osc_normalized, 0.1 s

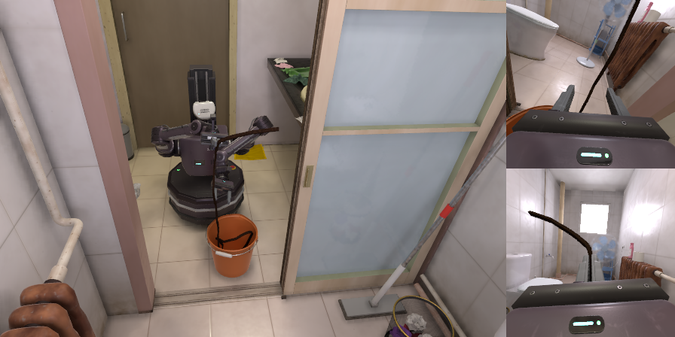R 706 59 914, 94 10 32, 5 -99 16, 4. L 557 80 499, 98 -7 -20, 0 -95 31, 60. Camera 1818 22 1556, -82 13 -56, 13 99 4

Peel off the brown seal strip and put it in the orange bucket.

[0.000, 0.000, 0.000, 0.000, 0.000, 0.000, 0.99, 0.015, -0.005, 0.003, 0.097, -0.022, -0.053, -0.10]
